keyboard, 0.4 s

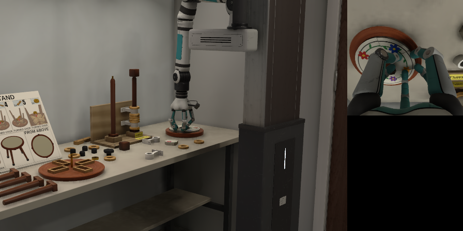R 41 463 2275, 0 100 0, -100 0 7, 39, tips 0 -24 145, 30 -10 146, 19 25 146, -17 22 145, -31 -11 146. Camera 1260, 0 17 98, 100 -1 0

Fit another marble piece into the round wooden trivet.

> z20 thumb 0 -11 2 index 11 -4 3 middle 6 10 3 ring -8 10 3 little -9 -3 3
